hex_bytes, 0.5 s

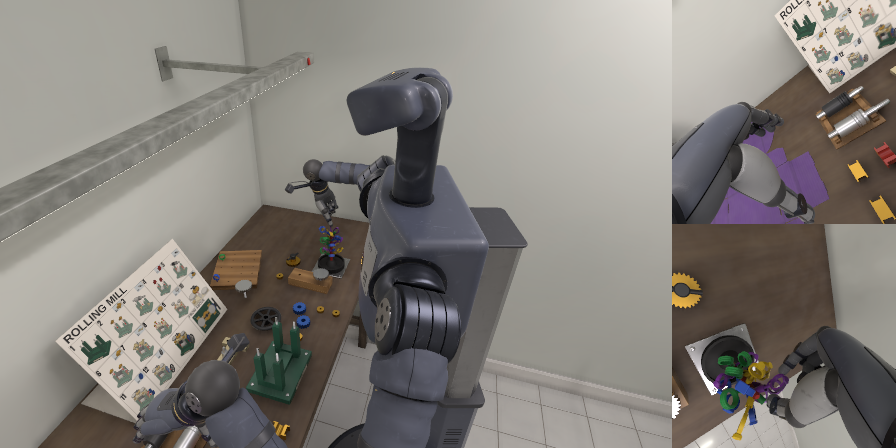R -18 800 1225, 39 81 -44, -8 50 86, 16, tips 15 25 124, 15 67 126, 7 44 66, -10 41 59, -21 40 54. L -266 692 382, 0 100 0, 96 0 -30, 96, tips 15 12 123, 21 -106 124, 4 -106 125, -13 -107 122, -28 -104 102. Base. Camera 981, 0 55 84, 100 -1 0

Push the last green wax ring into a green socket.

80680270B79A7E0778D6B8008008008008047F48017F183B8038028298017EB834800800800800800800000800800800800800800800800800800800800800800800800800800
